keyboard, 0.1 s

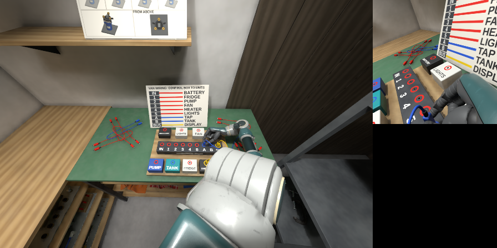R 115 633 405, -63 57 -54, -69 -8 72, 0, tips 16 37 124, 16 58 125, 6 45 62, -10 43 56, -22 42 51. Base. Head -54 49. Camera 1521, 0 76 65, 100 0 0

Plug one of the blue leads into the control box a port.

> f2
